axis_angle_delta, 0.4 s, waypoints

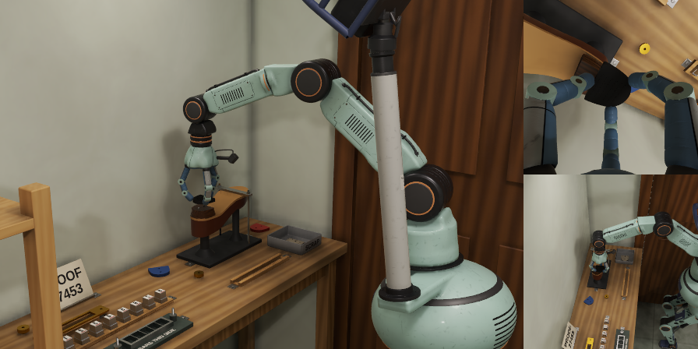R 570 161 204, 0 1 -100, -9 100 1, 47, tips 0 -31 146, 28 16 146, -28 16 146. Camera -816 1439 827, 64 -71 -29, -74 -67 0

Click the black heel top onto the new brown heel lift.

position: 2.8 -2.2 -1.5; rotation: -0.59 -0.31 0.75 0.7; gripper: 3.3; thumb: 0.0 0.6 -0.2; index: -0.6 -0.4 -0.2; middle: 0.7 -0.4 -0.2
